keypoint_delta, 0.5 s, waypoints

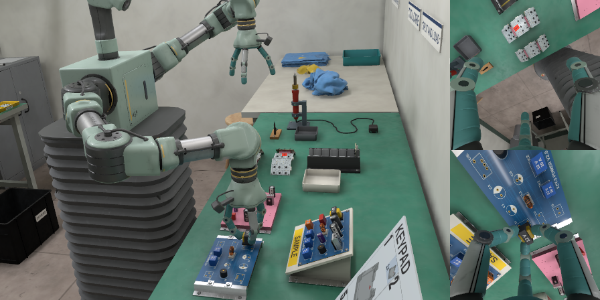R 8 584 918, 0 100 0, -26 0 97, 25, tips 0 -20 146, 18 10 147, -17 10 146. L 56 327 1494, 0 100 0, -26 0 -97, 142, tips 0 82 147, 71 -41 147, -71 -41 147. Base. Camera 637, -3 37 93, 100 8 0

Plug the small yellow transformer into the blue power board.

R500509500496500514504500484t500501500i496498498m502499499 L500500500 B500500500
